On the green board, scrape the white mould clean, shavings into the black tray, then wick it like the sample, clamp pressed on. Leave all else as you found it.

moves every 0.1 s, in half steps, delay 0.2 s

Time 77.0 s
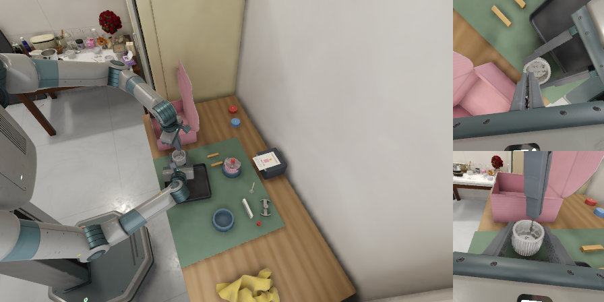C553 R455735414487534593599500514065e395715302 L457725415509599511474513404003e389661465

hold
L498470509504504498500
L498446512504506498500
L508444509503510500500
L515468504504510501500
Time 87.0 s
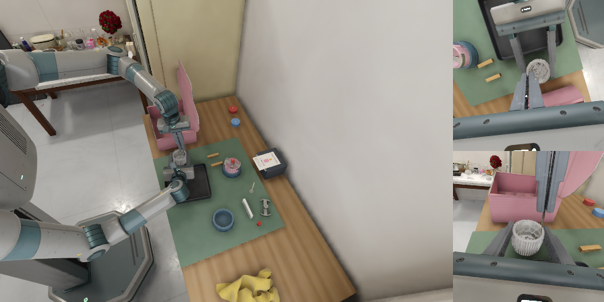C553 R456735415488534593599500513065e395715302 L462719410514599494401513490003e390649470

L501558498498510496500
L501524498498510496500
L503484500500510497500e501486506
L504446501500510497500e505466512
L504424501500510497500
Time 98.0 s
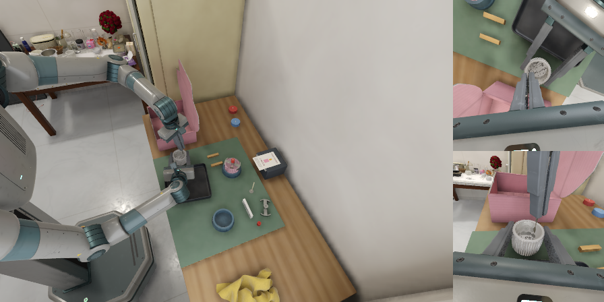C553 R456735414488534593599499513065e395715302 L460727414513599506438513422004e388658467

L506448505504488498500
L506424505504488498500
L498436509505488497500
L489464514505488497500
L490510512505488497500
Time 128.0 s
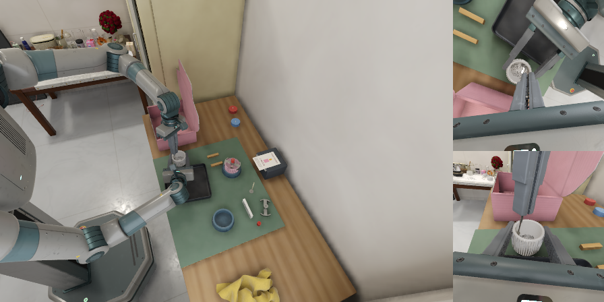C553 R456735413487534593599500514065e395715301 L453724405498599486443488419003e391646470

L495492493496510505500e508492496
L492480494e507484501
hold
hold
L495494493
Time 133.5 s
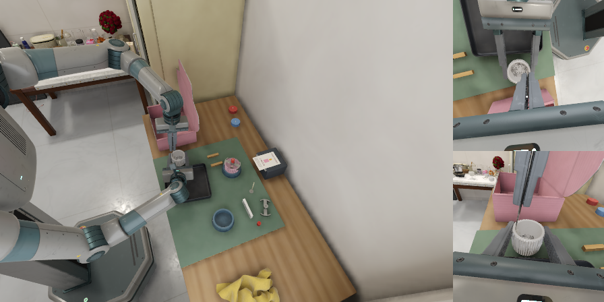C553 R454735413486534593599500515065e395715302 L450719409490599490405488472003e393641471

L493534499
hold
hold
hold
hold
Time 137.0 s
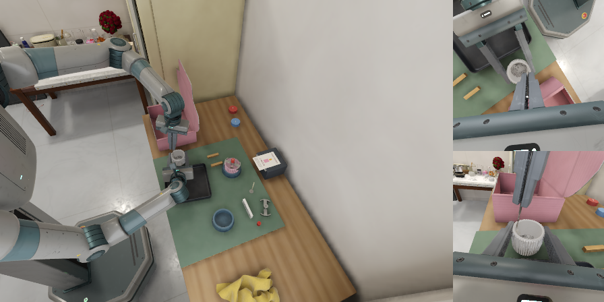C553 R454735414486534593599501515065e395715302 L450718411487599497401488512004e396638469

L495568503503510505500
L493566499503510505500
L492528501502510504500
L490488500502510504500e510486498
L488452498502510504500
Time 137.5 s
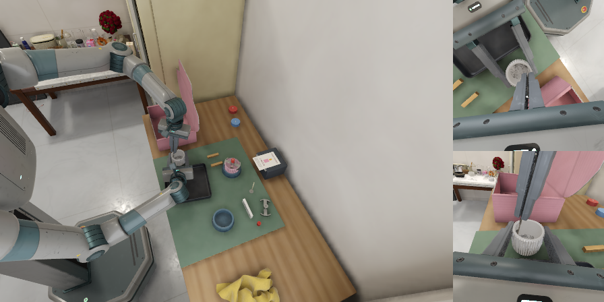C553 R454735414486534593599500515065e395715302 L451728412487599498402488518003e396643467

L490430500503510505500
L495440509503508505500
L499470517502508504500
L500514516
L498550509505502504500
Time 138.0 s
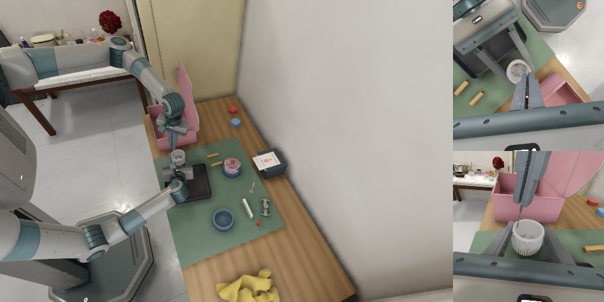C553 R454735414486534593599500515065e395715302 L450718412487599499404488525003e397637469

L495568503
L494564501
L493528502505500504500
L493492502
L492480501
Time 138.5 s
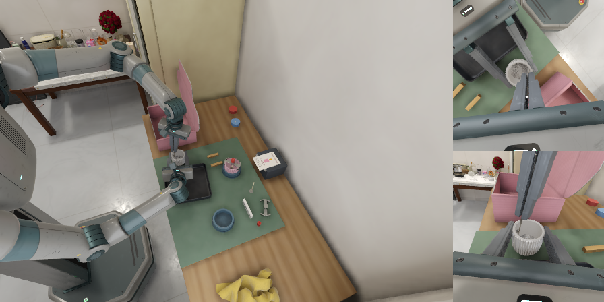C553 R454735414486534593599500515065e395715302 L451728413487599499404488525003e397642467

hold
L493490502
hold
L493496502503500505500
hold
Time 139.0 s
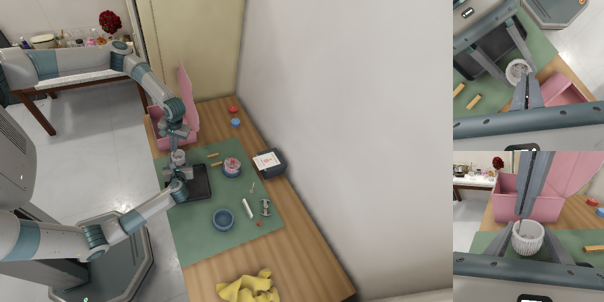C553 R454735414486534593599501515065e395715302 L451726413488599500404488525003e397641468

hold
hold
L496496502
L504496498502500504500
L512496495500498503500
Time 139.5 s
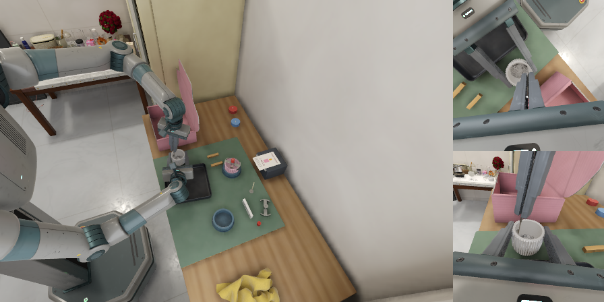C553 R454735414486534593599501515065e395715302 L451726413488599500404488525003e397641468

L514492493500484500500
L512488492501470496500
L505484494502458494500
L501484496501454496500e491492511
L500482497499452494500e491492511
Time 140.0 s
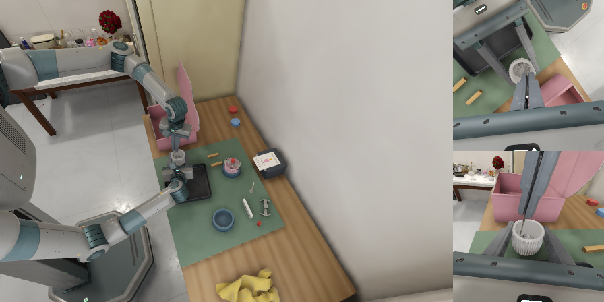C553 R454735414486534593599500515065e395715302 L453724412488599500401488512003e398641467

L501482498501452496500e488496511
L501482498501452496500e488498511
L501484498501452496500e491500508
L503484497501452496500
L503484497501452496500
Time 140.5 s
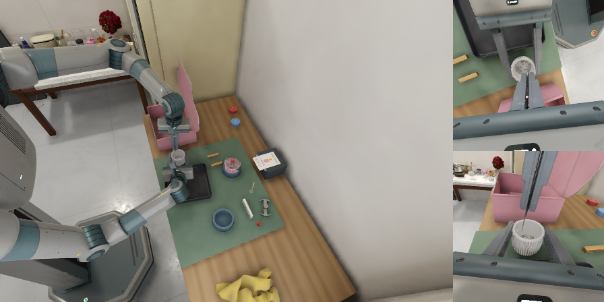C553 R454735414486534593599500515065e395715302 L453720412493600497403492476003e395640469

L501484498501452496500
L501482498501452496500
L501482498501454496500
L503482497501454496500
L501484498501452496500
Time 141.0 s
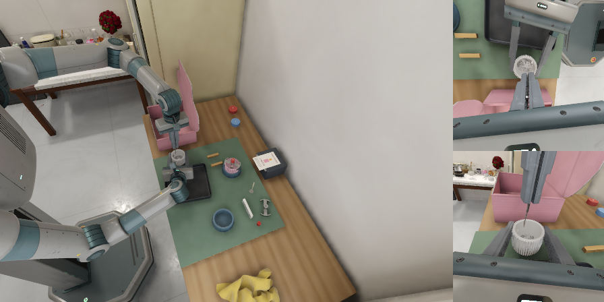C553 R454735414486534593599500515065e395715302 L453717411498600495417496444003e393640471

L501484498501452496500
L501484498501452496500
L504484498501452496500
L505486497501452496500
L511488493501456496500
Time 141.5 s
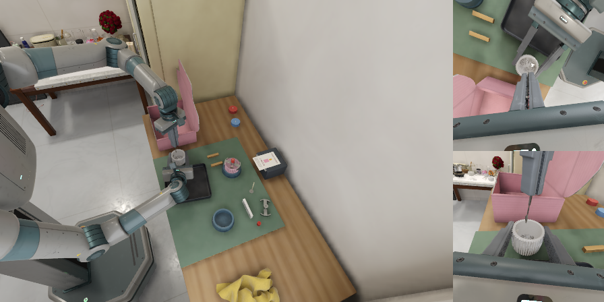C553 R455735414486534593599500515065e395715302 L454714412503600496442498419003e391640473

L531486481501466496500
L559484466501480498500
L582484454e570488444
L591488446
L585490451
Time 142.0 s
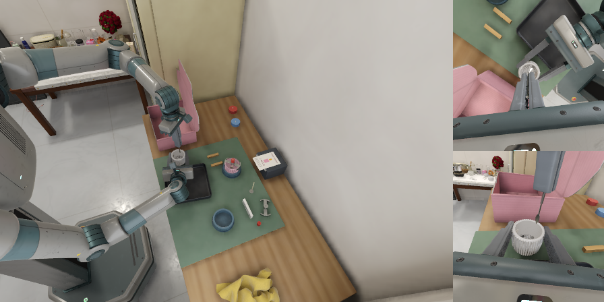C553 R455735414486534593599500515065e395715302 L462711407505600498462500408003e398640467

L571492458
L546494473500500497500
hold
hold
hold
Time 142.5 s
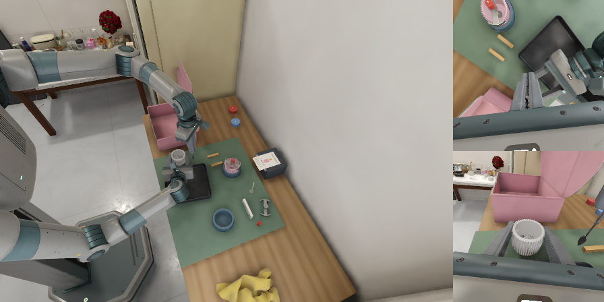C553 R455735414486534593599500515065e395715302 L475710400505600498462500408003e408639457

hold
hold
hold
L501500498
hold
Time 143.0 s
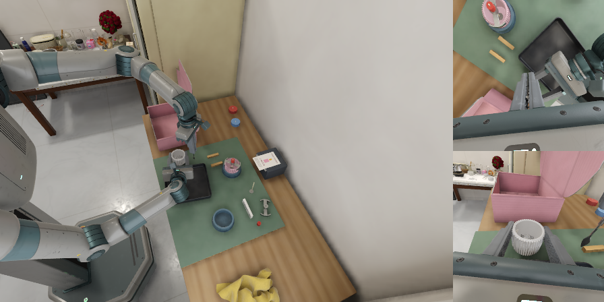C553 R455735414486534593599500515065e395715302 L476710400506600498462500408003e408639457

hold
hold
L486502504498484499500
L475504511497470500500
L465504518496460499500
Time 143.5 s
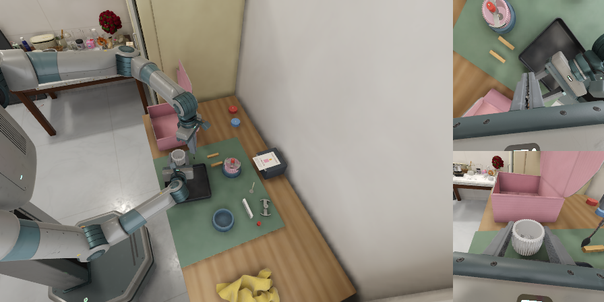C553 R455735414486534593599500515065e395715302 L475710400506600498466500406003e408639457

L461504519496456499500
L461504519496456499500
L461506519494454501500
L462506518494454501500
L462506518494454501500
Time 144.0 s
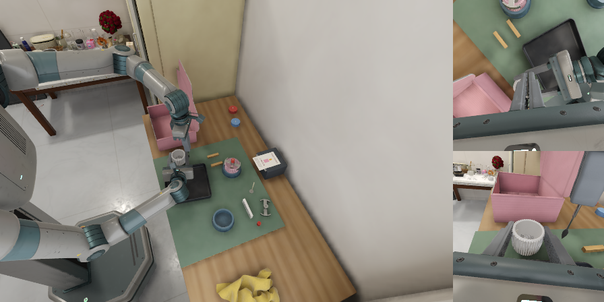C553 R455735414486534593599500515065e395715302 L468711404508600496494497400003e400643464

L463506519496456499500e464510528
L466510516496456499500
L473516514496456499500
L481522508494456501500
L489532504494456501500
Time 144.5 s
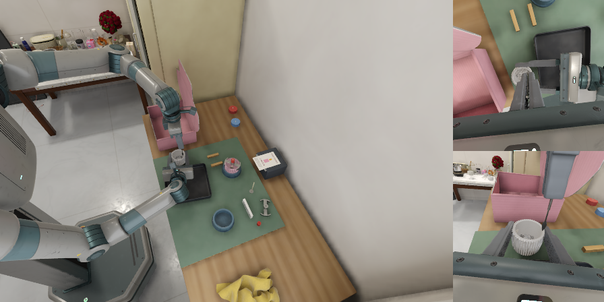C553 R455735414486534593599500515065e395715302 L460713408510599496528493404003e392646469

L496538499496456499500
L501542496496454499500
L504540495496458499500
L508528491495470496500
L512510489494486495500
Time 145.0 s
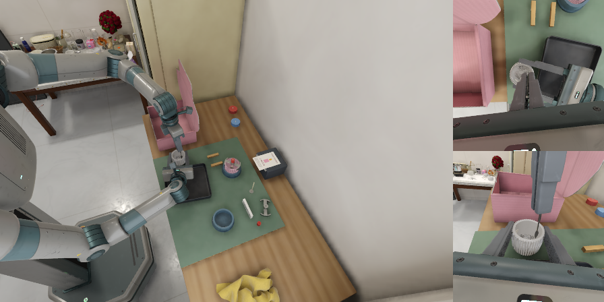C553 R455735414486534593599500515065e395715302 L459721408511599495557489419003e389653469

L516486487495500493500
L518466484495508496500
L513464477497514495500
L500474474497516495500e505486504
L496502476495516493500
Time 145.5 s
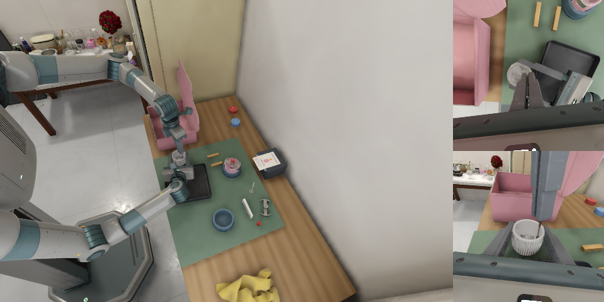C553 R456735414487534593599500514065e395715302 L461720407512599494560488421003e390653468

L498524483494516495500
L501538486491518498500
L505540488491518498500
L505516488493518496500
L505492488493516496500
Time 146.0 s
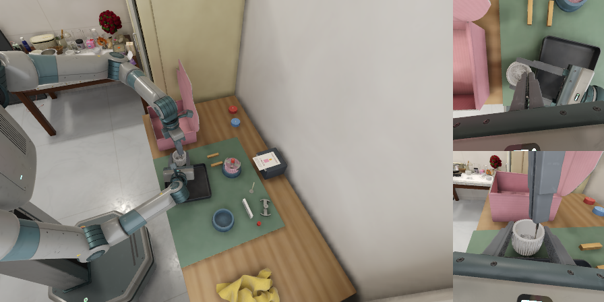C553 R456735414488534593599500513065e395715302 L460724406512599494551488415004e390654468

L506468487493516496500
L506452487493516496500
L498454483494518495500
L491472480494518495500
L490502481494516495500
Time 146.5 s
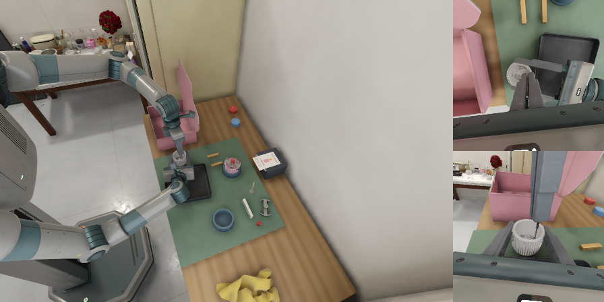C553 R456735414487534593599500513065e395715302 L460720406510599492541488410004e391651468

L494526485494516498500
L497540487493518499500
L500542487493518499500
L502518488493518499500
L503492487494516498500e503490503
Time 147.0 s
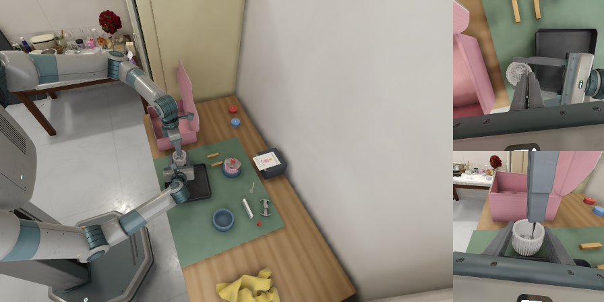C553 R456735414488534593599500513065e395715302 L459724405510599491531488406004e389653468

L503468487494516498500
L503452487493516499500
L494454485493518499500
L486472483494518498500
L487502484494518498500
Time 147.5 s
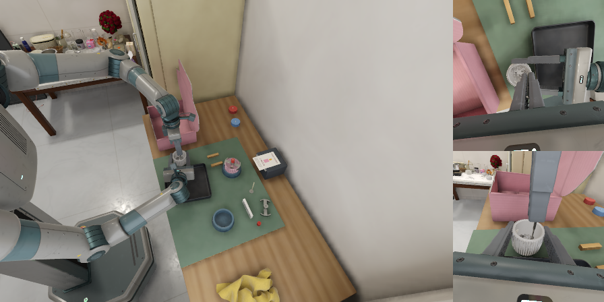C553 R456735414488534593599500513065e395715302 L459720405508599490521488403004e391649469

L493524486493516499500
L495528488
hold
L497510487
L497506487
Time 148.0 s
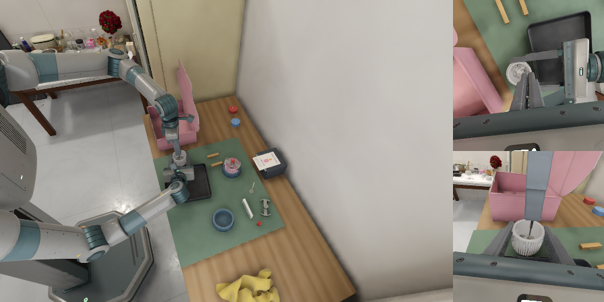C553 R456735413488534593599500513065e395715302 L458722405508599489512488401003e390650469

hold
hold
L497514487493508499500
L497522487493512499500
L497512487493516499500
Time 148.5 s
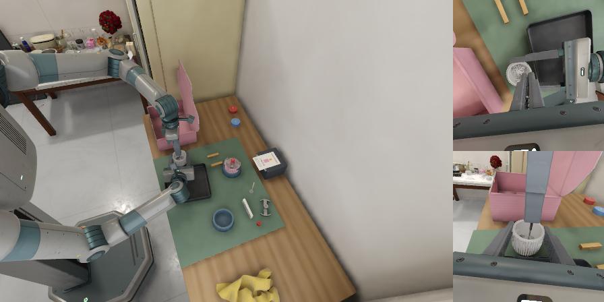C553 R456735413488534593599500513065e395715302 L458723405508599489512488401003e390651469

L497492487494516501500
L500468487494518501500
L500452487493518502500
L492456488492518501500
L482474488493516499500
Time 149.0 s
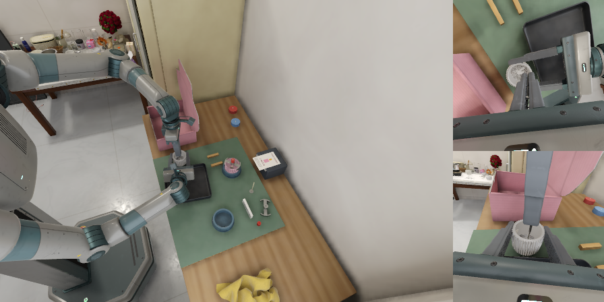C553 R456735413487534593599500513065e395715302 L458721405506599489501488401004e391649469

L482504488493516499500
L489528488494516501500
L492542491493518505500
L495542491493518505500
L496520489495518503500
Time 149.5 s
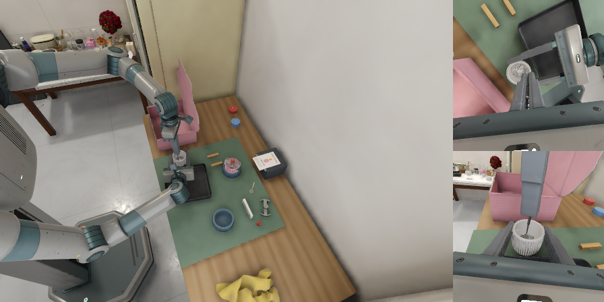C553 R456735413488534593599500513065e395715302 L456722405505599487490488401004e390649470

L496492486494516501500
L497468487494516501500
L497452487493516502500e510474503
L490456490493518502500e504474508
L481474492493518502500
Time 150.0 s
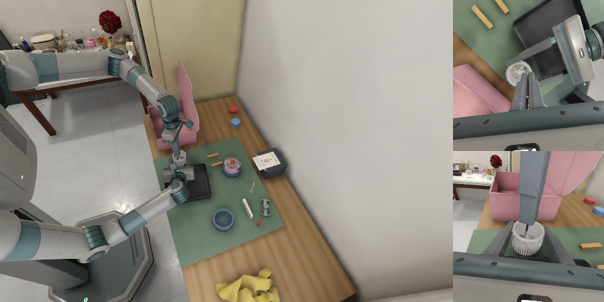C553 R456735413487535593599500514065e395715302 L456721405503599487480488403004e391648469

L481504492494518501500
L488528493493516502500
L491542492493516505500
L494542492495516506500
L493520489496518505500
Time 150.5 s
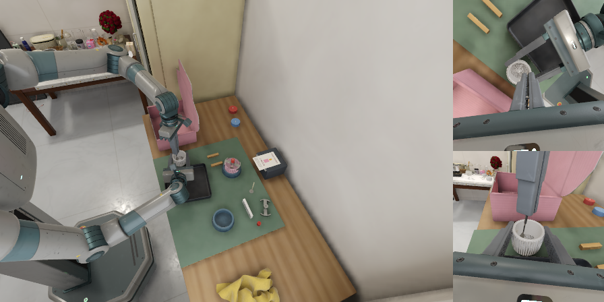C553 R456735413487534593599500514065e395715302 L455723405502599486468487406003e390648470

L493494489495518503500
L495470488495518503500
L495454488495516503500
L488456493495516503500
L480474496495516503500
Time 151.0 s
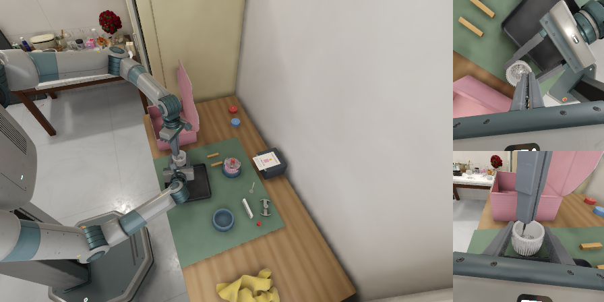C553 R456735413487535593599500514065e395715301 L455721405500599487459488410004e391647470

L481506498495518503500
L485530496495518503500
L488544495495518506500
L491542495496516507500
L491520492498516506500
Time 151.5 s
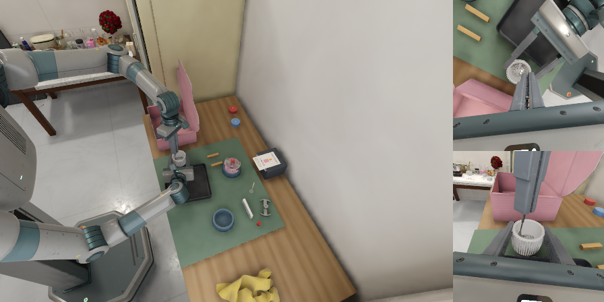C553 R456735413487534593599500514065e395715302 L453722405499599486449488415004e390647470

L492494491496516505500
L493470489496518505500e514478499
L493454489495518506500
L488456495495518506500
L480476502495516503500
